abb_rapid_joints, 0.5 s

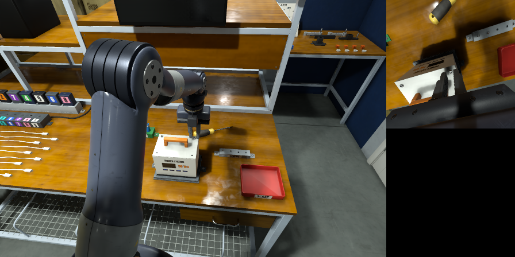R joints 12 39 77 0 65 167, 542 -108 158, -2 0 -100, 0 -100 0, 16. Torso joints 575. Base. Camera -9 -187 710, 72 11 -68, 13 -99 -3
MoveAbsJ [12.5,39.4,76.5,-0.4,65.1,167.5], vmax, fine, tool0;
g_MoveTo 15.5;
Set_torso [575.3];
Set_base [0.0,0.0,0.0];

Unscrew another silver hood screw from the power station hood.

MoveAbsJ [12.5,40.3,77.4,-0.4,63.2,167.4], vmax, fine, tool0;
Set_base [-0.1,0.0,0.0];
